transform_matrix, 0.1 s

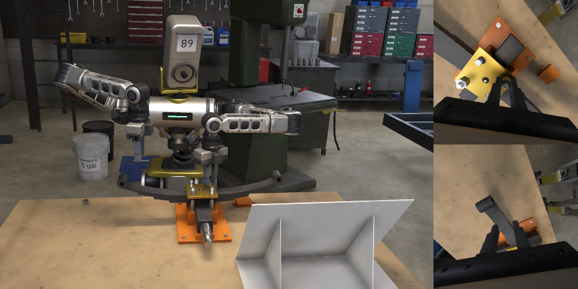R 395 -107 233, 0 0 -100, -99 16 0, 30. L 373 128 137, 0 0 -100, -59 81 0, 18. Base. Camera 1661 92 720, -94 4 -33, 3 100 3
right matrix: -0.158 -0.987 0.001 0.395 -0.987 0.158 -0.002 -0.107 0.002 -0.001 -1.000 0.233; gripper: 0.030
left matrix: -0.811 -0.586 -0.002 0.373 -0.586 0.811 0.001 0.128 0.001 0.002 -1.000 0.137; gripper: 0.018
base: 0.000 0.000 0.000

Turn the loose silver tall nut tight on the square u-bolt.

left matrix: -0.994 -0.110 -0.001 0.373 -0.110 0.994 0.002 0.128 0.001 0.002 -1.000 0.137; gripper: 0.000
